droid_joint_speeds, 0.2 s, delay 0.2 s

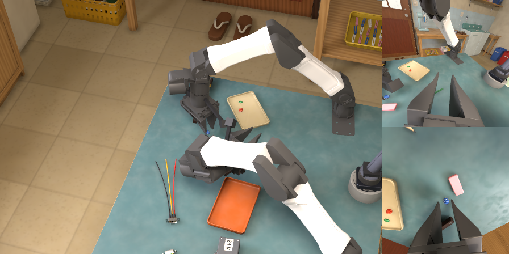R joints 14 44 65 69 92 56, 478 -163 23, 4 -2 -100, 67 74 1, 26. L joints 27 45 71 90 16 59, 332 -34 169, -55 -80 -25, -81 58 -6, 29. Camera 296 1124 1530, 12 -64 -76, -99 -14 -4

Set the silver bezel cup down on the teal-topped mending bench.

[0.00, -0.21, -0.09, 0.30, 0.01, 0.00, 0.66, 0.00, 0.00, 0.00, 0.00, 0.00, 0.00, 0.62]
